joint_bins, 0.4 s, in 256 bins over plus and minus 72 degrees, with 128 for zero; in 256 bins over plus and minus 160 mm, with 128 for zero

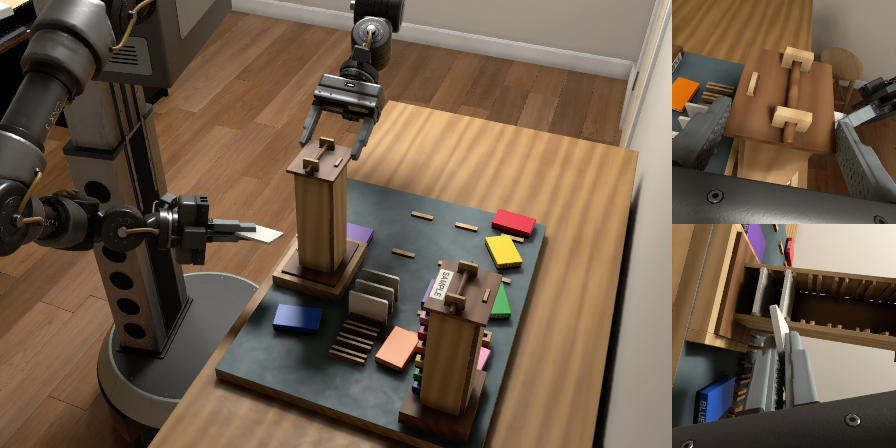R joints -8 75 -84 131 63 5 103, 311 -335 950, 89 39 -21, 7 35 93, 4. L joints 87 -1 -101 89 -18 8 -98, 438 -251 1089, -17 -87 -47, -98 19 0, 81. Torso joints 815. Base. Camera 653 -1228 1756, -16 75 -64, 98 21 0

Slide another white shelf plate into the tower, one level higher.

136 113 127 122 127 136 146 0 128 128 128 128 128 128 128 165 128 128 128 128
